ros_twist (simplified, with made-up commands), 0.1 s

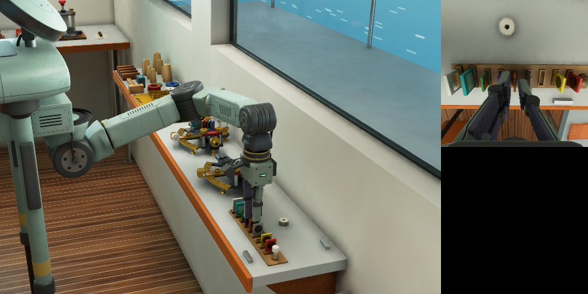R 593 -387 55, 0 0 -100, -9 -100 0, 12. Base. Camera -29 -1547 776, 38 84 -38, 91 -41 1

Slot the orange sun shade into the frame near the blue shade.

twist: {linear: {x: 0.001, y: -0.002, z: -0.028}, angular: {x: 0.00, y: 0.00, z: 0.00}}
gripper: {position: 0.012}
cmd_vel: {linear: {x: 0.000, y: 0.000}, angular: {z: 0.00}}
